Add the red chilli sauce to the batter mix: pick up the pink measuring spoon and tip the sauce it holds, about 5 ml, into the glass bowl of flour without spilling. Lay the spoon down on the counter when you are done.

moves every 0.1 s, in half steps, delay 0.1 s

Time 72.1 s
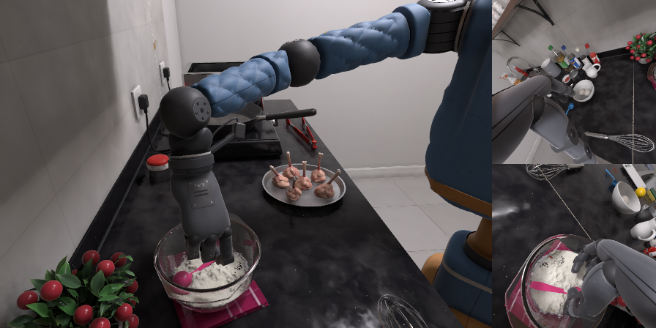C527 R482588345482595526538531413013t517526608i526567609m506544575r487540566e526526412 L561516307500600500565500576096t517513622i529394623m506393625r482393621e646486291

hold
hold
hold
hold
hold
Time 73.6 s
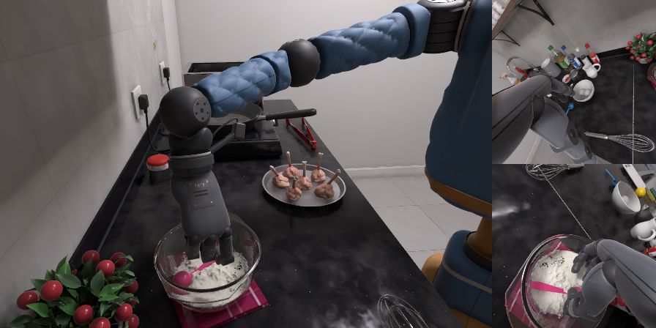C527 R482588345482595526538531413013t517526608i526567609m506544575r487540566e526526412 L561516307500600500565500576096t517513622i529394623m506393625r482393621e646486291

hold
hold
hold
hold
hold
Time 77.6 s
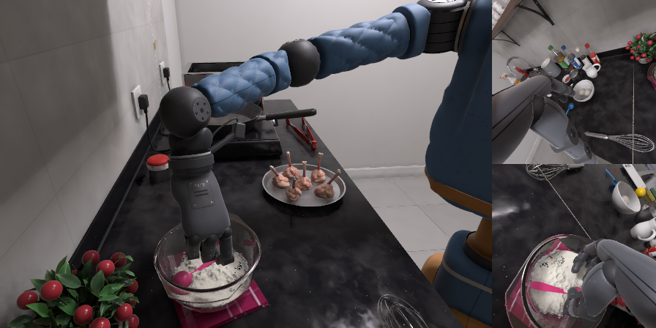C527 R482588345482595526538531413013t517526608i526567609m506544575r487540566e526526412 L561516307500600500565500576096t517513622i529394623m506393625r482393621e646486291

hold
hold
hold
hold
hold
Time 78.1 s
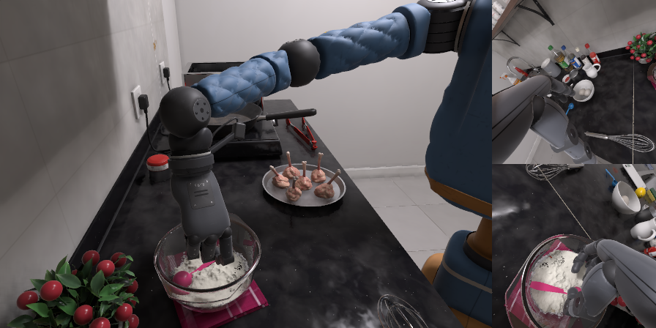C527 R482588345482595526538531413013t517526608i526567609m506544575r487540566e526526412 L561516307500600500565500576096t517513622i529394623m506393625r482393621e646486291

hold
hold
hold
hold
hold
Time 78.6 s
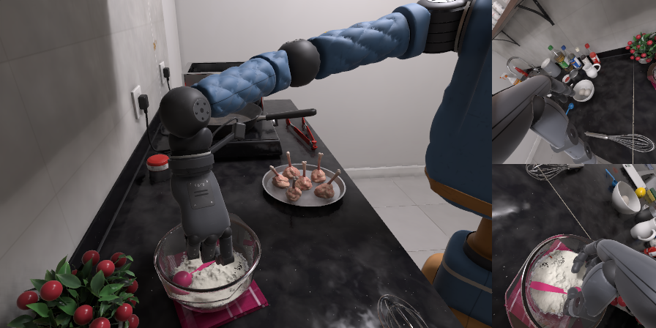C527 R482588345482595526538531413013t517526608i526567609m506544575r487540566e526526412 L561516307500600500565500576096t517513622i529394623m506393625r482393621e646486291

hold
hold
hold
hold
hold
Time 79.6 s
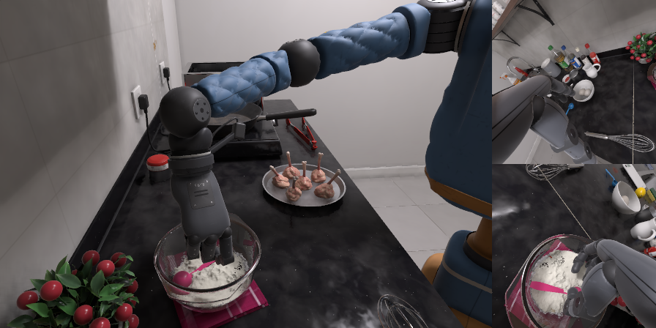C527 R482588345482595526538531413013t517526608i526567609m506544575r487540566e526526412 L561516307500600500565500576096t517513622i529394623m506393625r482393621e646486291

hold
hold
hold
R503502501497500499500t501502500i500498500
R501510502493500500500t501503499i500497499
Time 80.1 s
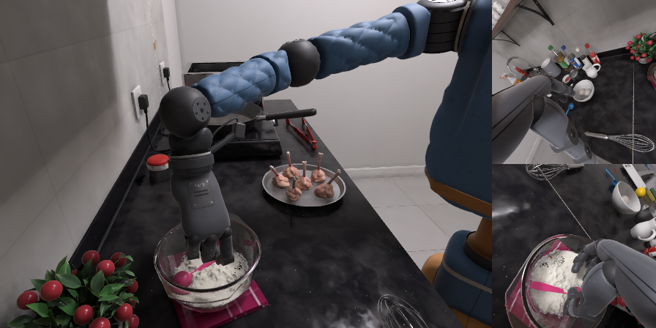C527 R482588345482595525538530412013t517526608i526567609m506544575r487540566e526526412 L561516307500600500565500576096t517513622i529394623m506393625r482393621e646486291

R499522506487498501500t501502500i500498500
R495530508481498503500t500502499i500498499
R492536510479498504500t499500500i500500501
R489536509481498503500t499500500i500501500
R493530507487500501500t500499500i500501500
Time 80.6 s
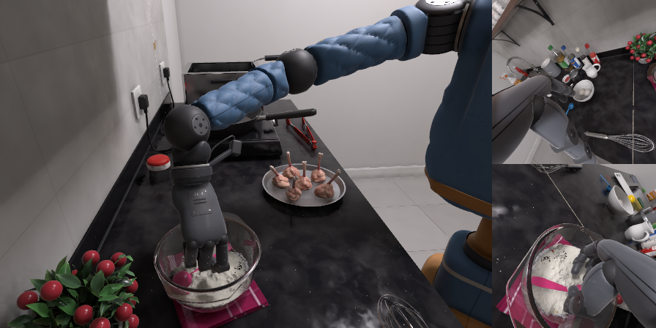C527 R480596346481598511539518410009t517529608i526564609m506544575r487540566e526531418 L561516307500600500565500576096t517513622i529394623m506393625r482393621e646486291

R496524505491500501500
R499514503
R502508503
hold
hold
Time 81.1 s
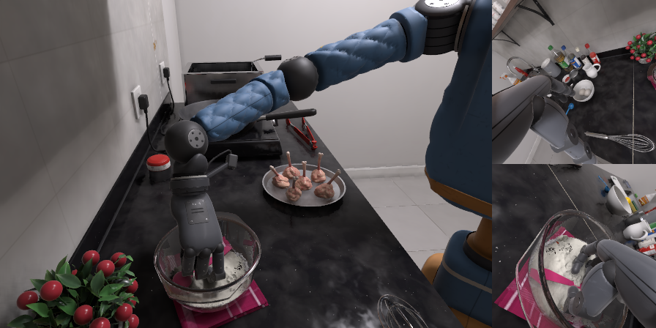C527 R478602347481598505539513409010t517528608i526565609m506544575r487540566e527535419 L561516307500600500565500576096t517513622i529394623m506393625r482393621e646486291

hold
hold
hold
hold
hold
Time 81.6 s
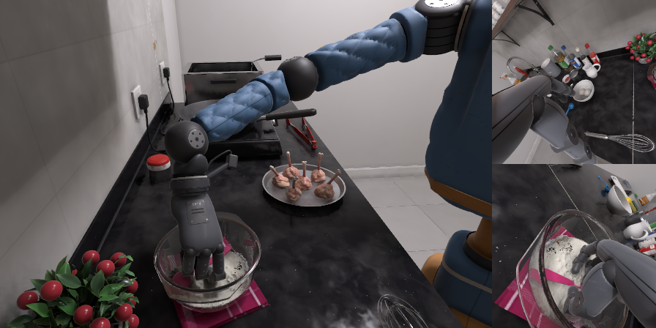C527 R478602347481598505539513409010t517528608i526565609m506544575r487540566e527535419 L561516307500600500565500576096t517513622i529394623m506393625r482393621e646486291

hold
hold
hold
hold
hold
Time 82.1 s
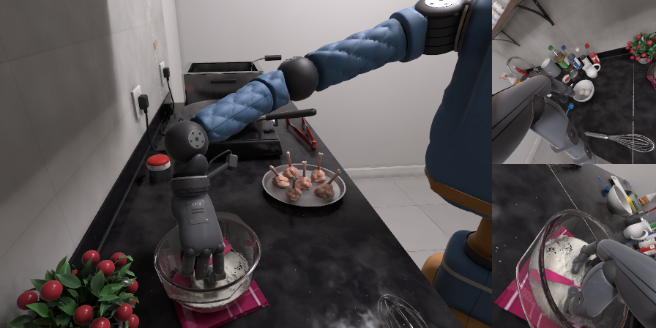C527 R478602347481598505539513409010t517528608i526565609m506544575r487540566e527535419 L561516307500600500565500576096t517513622i529394623m506393625r482393621e646486291

hold
R504496500
hold
hold
hold
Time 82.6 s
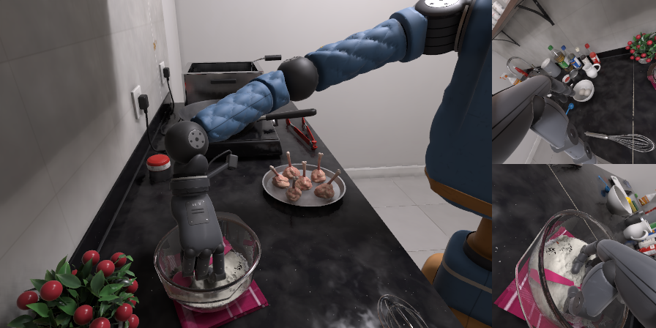C527 R478602347481598505539513409010t517528608i526565609m506544575r487540566e527535419 L561516307500600500565500576096t517513622i529394623m506393625r482393621e646486291

hold
hold
hold
hold
hold
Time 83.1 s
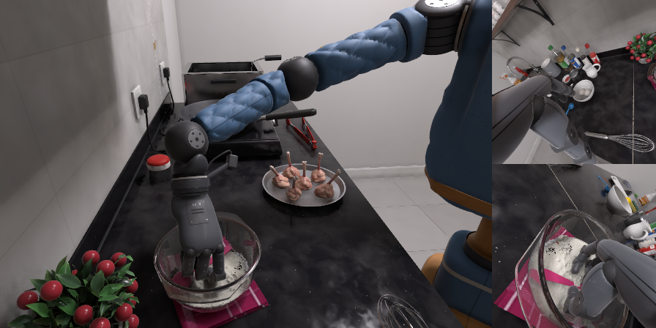C527 R478602347481598505539513409010t517528608i526565609m506544575r487540566e527535419 L561516307500600500565500576096t517513622i529394623m506393625r482393621e646486291

hold
hold
hold
hold
hold
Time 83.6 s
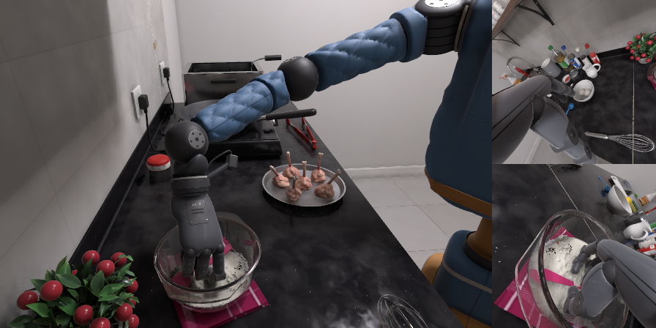C527 R478602347481598505539513409010t517528608i526565609m506544575r487540566e527535419 L561516307500600500565500576096t517513622i529394623m506393625r482393621e646486291

hold
hold
hold
hold
hold
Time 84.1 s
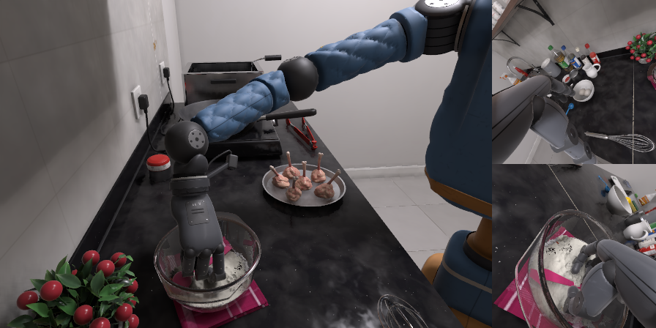C527 R478602347481598505539513409010t517528608i526565609m506544575r487540566e527535419 L561516307500600500565500576096t517513622i529394623m506393625r482393621e646486291

hold
hold
R504500502
R504504502
R506506501
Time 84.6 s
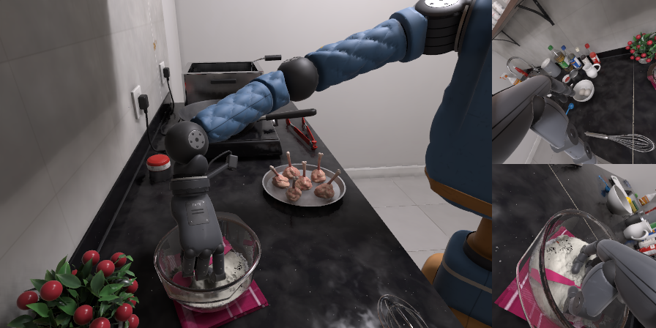C527 R478602347481598505539513409010t517528608i526565609m506544575r487540566e527536419 L561516307500600500565500576096t517513622i529394623m506393625r482393621e646486291

R504506500
R504506502
R504504502
Ri500499500
hold
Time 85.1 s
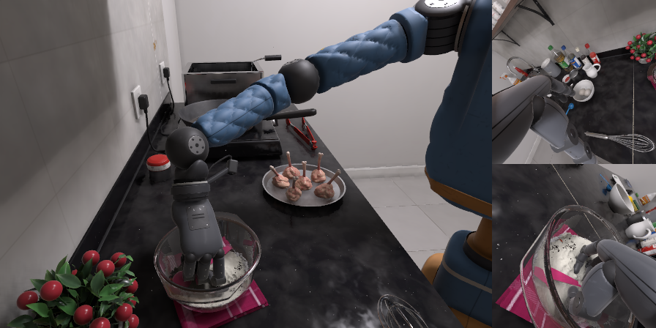C527 R478605347481598505539512409010t517528607i526565609m506544575r487540566e527537418 L561516307500600500565500576096t517513622i529394623m506393625r482393621e646486291

hold
Ri500500501
hold
Ri500501501
hold
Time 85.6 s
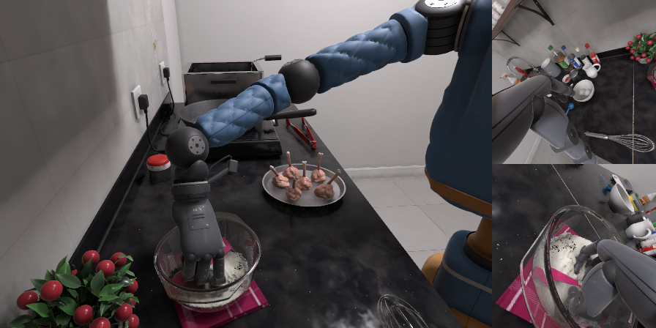C527 R478605347481598505539513409010t517528607i525564609m506544575r487540566e528537418 L561516307500600500565500576096t517513622i529394623m506393625r482393621e646486291

Rt500505500i500495500
hold
Ri500495500
Ri500495500
Rt500501500i500495500
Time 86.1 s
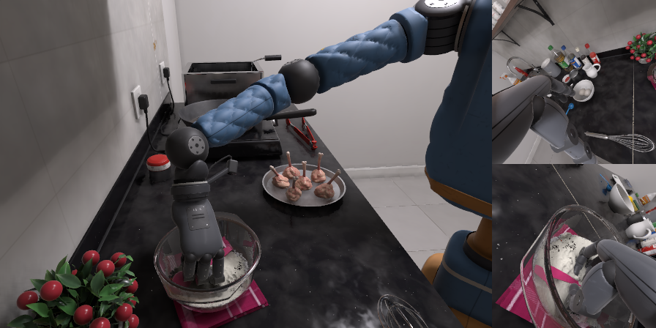C527 R478605347481598505539513409003t517532607i525559609m506544575r487540566e527537418 L561516307500600500565500576096t517513622i529394623m506393625r482393621e646486291

Rt500502500i500495500
Rt500503500i500495500
Rt500500499i500499499
Rt501504499i500496498m500500499r500500499
Rt501505498i500495497m500500497r500500497
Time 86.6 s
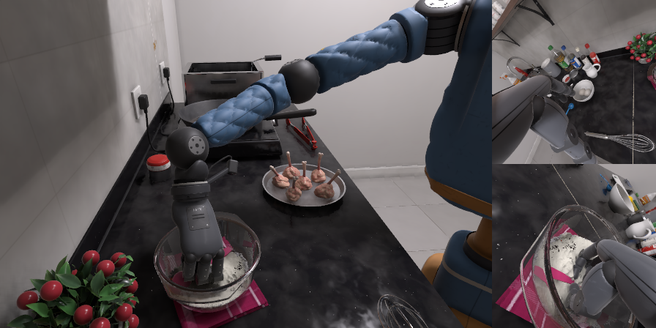C527 R478605347481598505539513409000t517533608i525554610m506544575r487540566e527537418 L561516307500600500565500576096t517513622i529394623m506393625r482393621e646486291

hold
Rm500500497r500500497
Rm500500497r500500497
Rm500500497
Rm500500497r500500497
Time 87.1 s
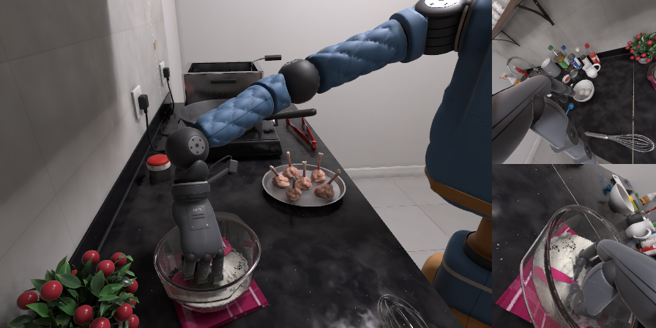C527 R478605347481598505539513409000t517534607i525553609m506544570r487540562e527537418 L561516307500600500565500576096t517513622i529394623m506393625r482393621e646486291

hold
Rm500500497r500501498
R504494500
R504490500
R504486500m500500499r500501499e497490495
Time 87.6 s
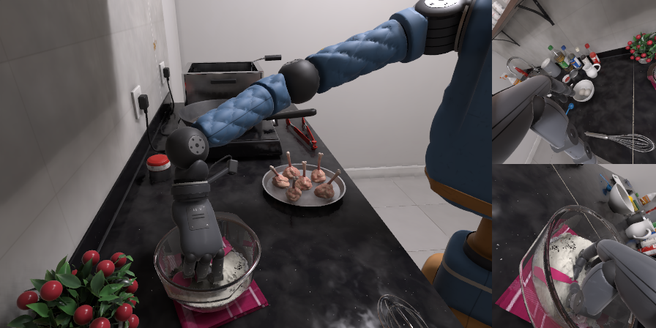C527 R478605347481598505539513409000t517534607i525553609m506544566r487541559e527537418 L561516307500600500565500576096t517513622i529394623m506393625r482393621e646486291

R507482500
R510478496
R512472493
R514470491
R514468491
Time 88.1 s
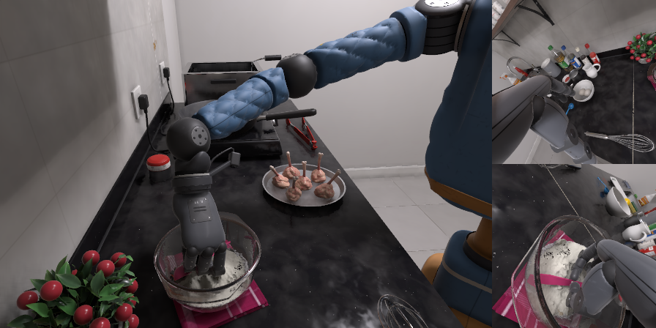C527 R480599346481598505539513409000t517535607i524551607m506544566r487542558e526534420 L561516307500600500565500576096t517513622i529394623m506393625r482393621e646486291

R512470490
R509476492
R508484497
R506490501
hold
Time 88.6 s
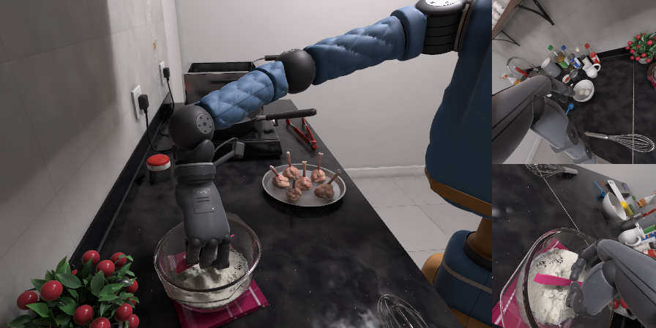C527 R481594344481598505539513409000t517535607i524550607m506544566r487542558e525532421 L561516307500600500565500576096t517513622i529394623m506393625r482393621e646486291

R503496501
hold
hold
hold
hold
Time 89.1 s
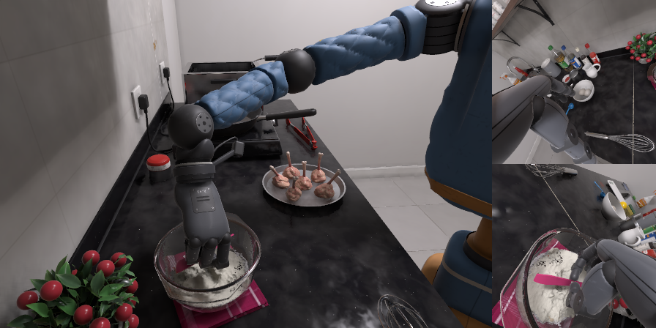C527 R481594344481598505539513409000t517535607i524550607m506544566r487542558e525532421 L561516307500600500565500576096t517513622i529394623m506393625r482393621e646486291

hold
hold
hold
hold
hold
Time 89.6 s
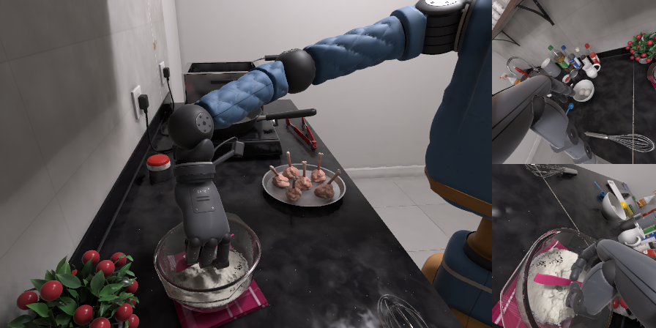C527 R481594344481598505539513409000t517535607i524550607m506544566r487542558e525532421 L561516307500600500565500576096t517513622i529394623m506393625r482393621e646486291

hold
hold
hold
hold
hold
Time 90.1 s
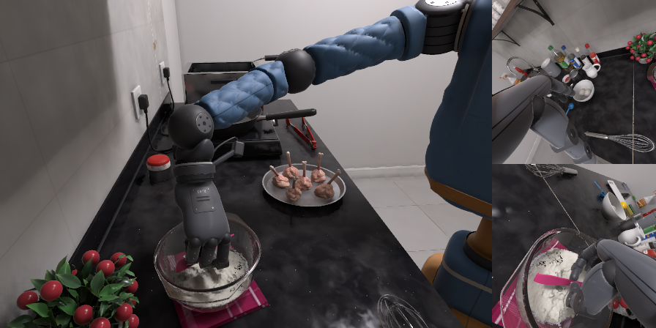C527 R481594344481598505539513409000t517535607i524550607m506544566r487542558e525532421 L561516307500600500565500576096t517513622i529394623m506393625r482393621e646486291

hold
hold
hold
hold
hold
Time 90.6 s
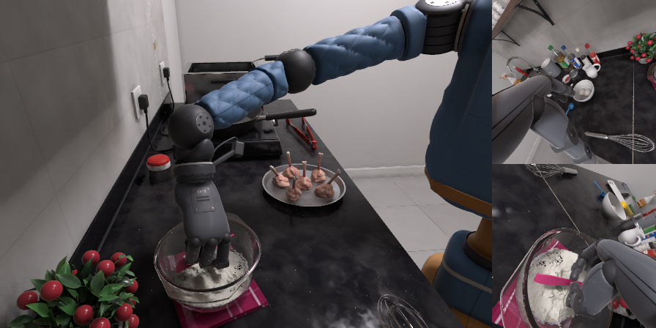C527 R481594344481598505539513409000t517535607i524550607m506544566r487542558e525532421 L561516307500600500565500576096t517513622i529394623m506393625r482393621e646486291

hold
hold
hold
hold
hold
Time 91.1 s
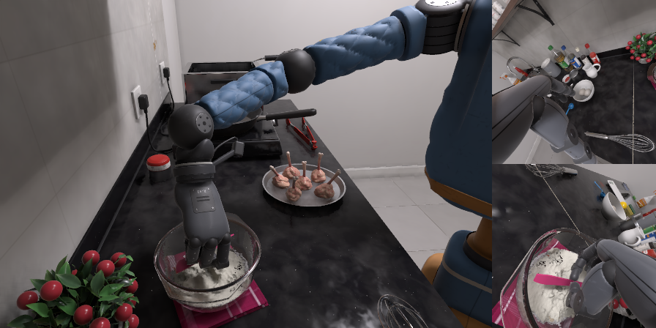C527 R481594344481598505539513409000t517535607i524550607m506544566r487542558e525532421 L561516307500600500565500576096t517513622i529394623m506393625r482393621e646486291

hold
hold
hold
hold
hold
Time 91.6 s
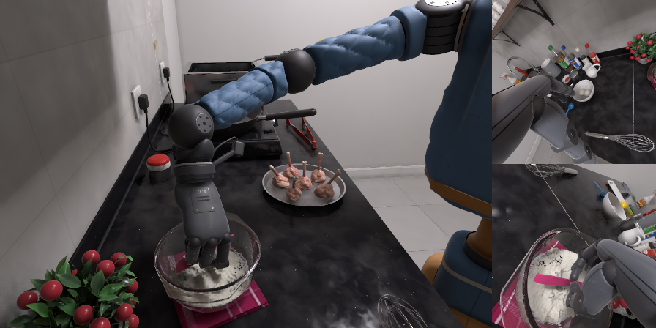C527 R481594344481598505539513409000t517535607i524550607m506544566r487542558e525532421 L561516307500600500565500576096t517513622i529394623m506393625r482393621e646486291

hold
hold
hold
hold
hold
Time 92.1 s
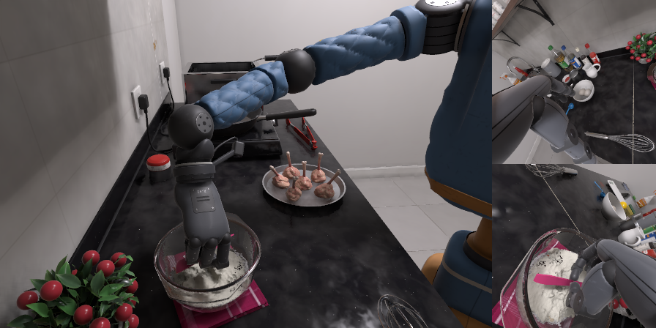C527 R481594344481598505539513409000t517535607i524550607m506544566r487542558e525532421 L561516307500600500565500576096t517513622i529394623m506393625r482393621e646486291

hold
hold
hold
hold
hold
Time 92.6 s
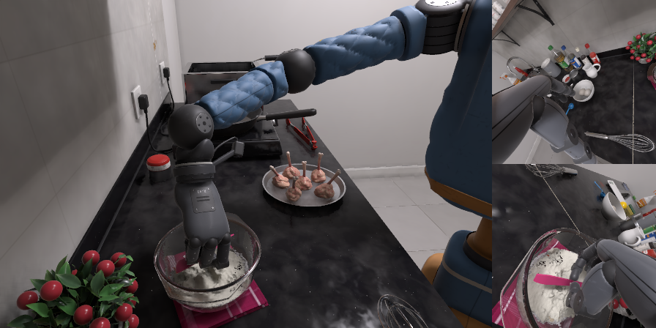C527 R481594344481598505539513409000t517535607i524550607m506544566r487542558e525532421 L561516307500600500565500576096t517513622i529394623m506393625r482393621e646486291

hold
hold
hold
hold
hold
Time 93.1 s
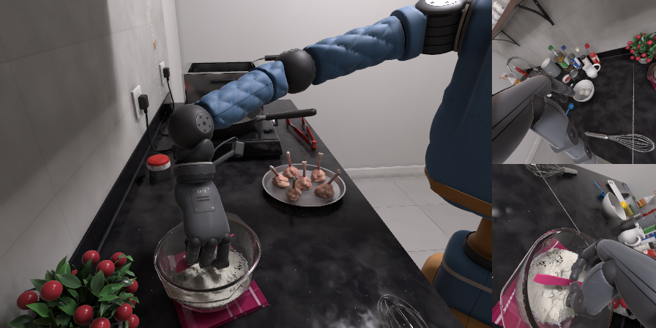C527 R481594344481598505539513409000t517535607i524550607m506544566r487542558e525532421 L561516307500600500565500576096t517513622i529394623m506393625r482393621e646486291

hold
hold
hold
hold
hold
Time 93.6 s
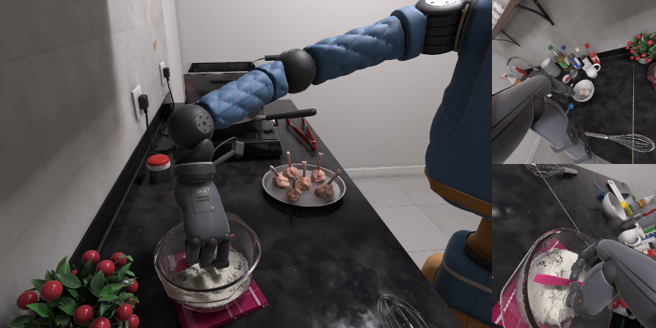C527 R481594344481598505539513409000t517535607i524550607m506544566r487542558e525532421 L561516307500600500565500576096t517513622i529394623m506393625r482393621e646486291

hold
hold
hold
hold
hold
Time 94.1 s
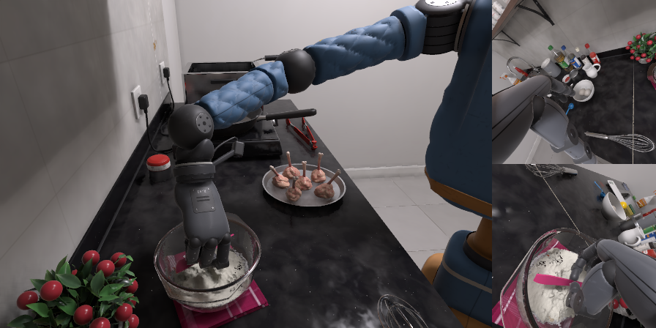C527 R481594344481598505539513409000t517535607i524550607m506544566r487542558e525532421 L561516307500600500565500576096t517513622i529394623m506393625r482393621e646486291

hold
hold
hold
hold
hold
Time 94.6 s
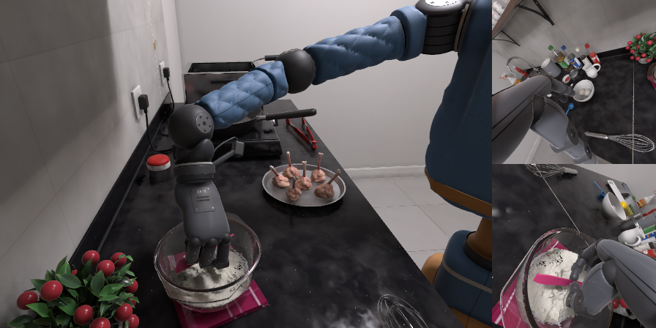C527 R481594344481598505539513409000t517535607i524550607m506544566r487542558e525532421 L561516307500600500565500576096t517513622i529394623m506393625r482393621e646486291

hold
hold
hold
hold
hold
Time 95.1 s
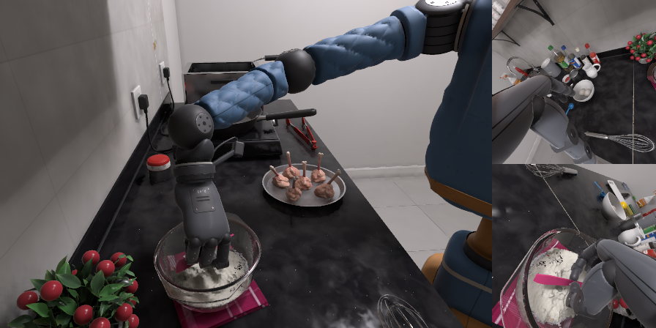C527 R481594344481598505539513409000t517535607i524550607m506544566r487542558e525532421 L561516307500600500565500576096t517513622i529394623m506393625r482393621e646486291

hold
hold
hold
hold
hold
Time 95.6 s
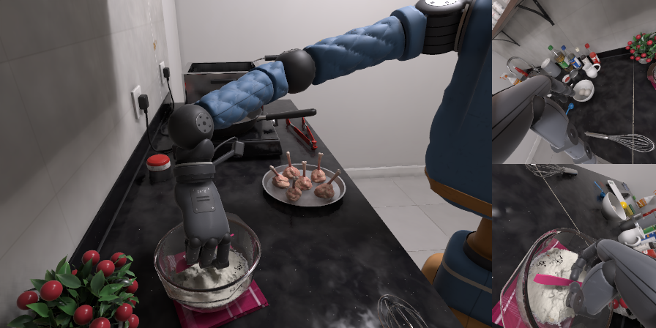C527 R481594344481598505539513409000t517535607i524550607m506544566r487542558e525532421 L561516307500600500565500576096t517513622i529394623m506393625r482393621e646486291

hold
hold
hold
hold
hold
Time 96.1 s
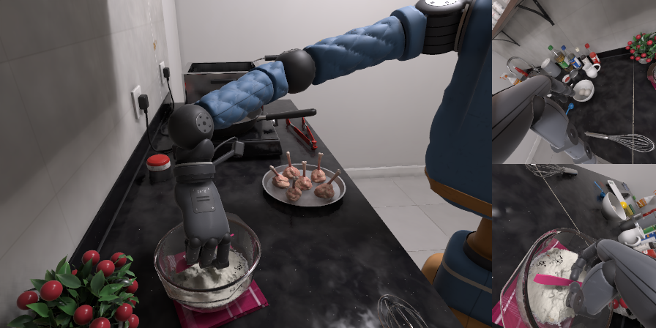C527 R481594344481598505539513409000t517535607i524550607m506544566r487542558e525532421 L561516307500600500565500576096t517513622i529394623m506393625r482393621e646486291

hold
hold
hold
hold
hold
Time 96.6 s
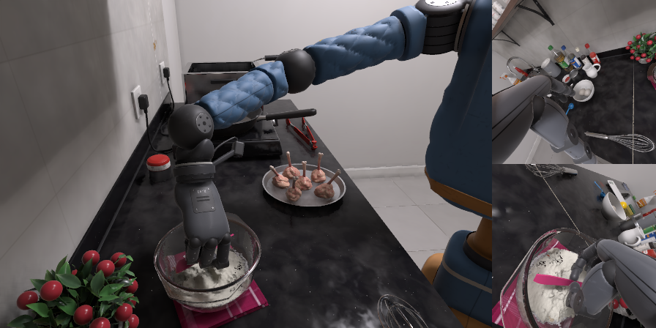C527 R481594344481598505539513409000t517535607i524550607m506544566r487542558e525532421 L561516307500600500565500576096t517513622i529394623m506393625r482393621e646486291

hold
hold
hold
hold
hold
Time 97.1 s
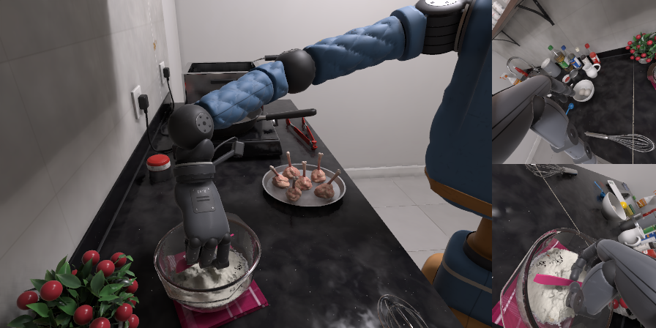C527 R481594344481598505539513409000t517535607i524550607m506544566r487542558e525532421 L561516307500600500565500576096t517513622i529394623m506393625r482393621e646486291

hold
hold
hold
hold
hold
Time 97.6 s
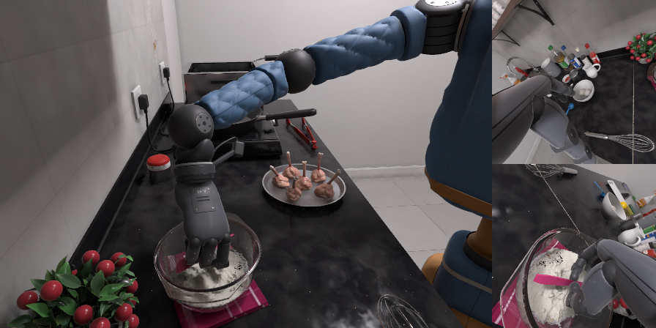C527 R481594344481598505539513409000t517535607i524550607m506544566r487542558e525532421 L561516307500600500565500576096t517513622i529394623m506393625r482393621e646486291

hold
hold
hold
hold
hold
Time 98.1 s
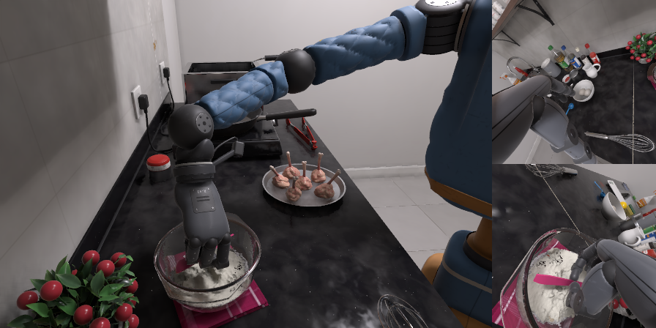C527 R481594344481598505539513409000t517535607i524550607m506544566r487542558e525532421 L561516307500600500565500576096t517513622i529394623m506393625r482393621e646486291

hold
hold
hold
hold
hold
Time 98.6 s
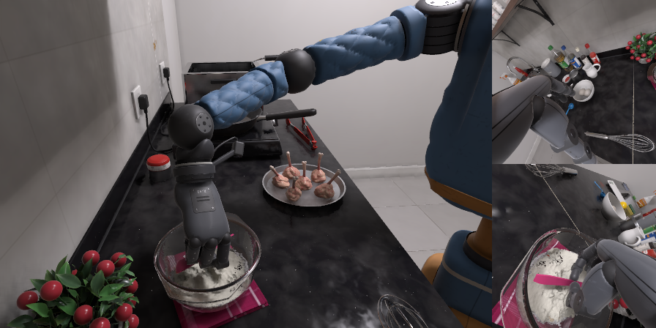C527 R481594344481598505539513409000t517535607i524550607m506544566r487542558e525532421 L561516307500600500565500576096t517513622i529394623m506393625r482393621e646486291

hold
hold
hold
hold
hold
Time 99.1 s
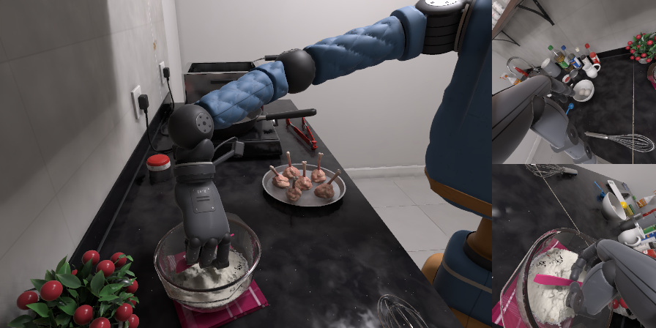C527 R481594344481598505539513409000t517535607i524550607m506544566r487542558e525532421 L561516307500600500565500576096t517513622i529394623m506393625r482393621e646486291

hold
hold
hold
hold
hold
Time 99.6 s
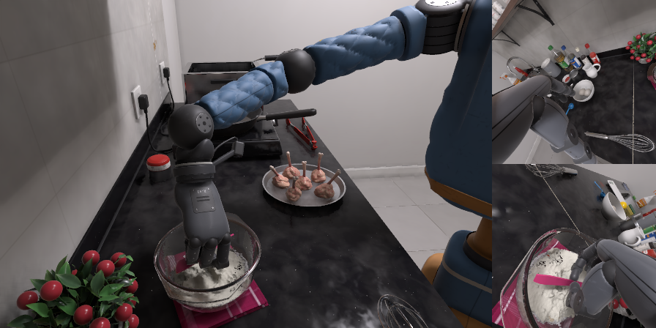C527 R481594344481598505539513409000t517535607i524550607m506544566r487542558e525532421 L561516307500600500565500576096t517513622i529394623m506393625r482393621e646486291

hold
hold
hold
hold
hold
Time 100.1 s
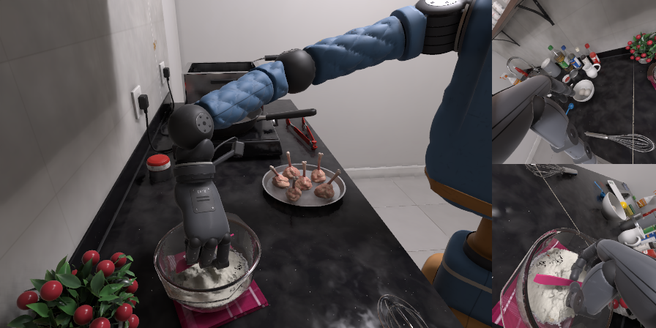C527 R481594344481598505539513409000t517535607i524550607m506544566r487542558e525532421 L561516307500600500565500576096t517513622i529394623m506393625r482393621e646486291

hold
R503490501
R503480501
R504466502
R506454506
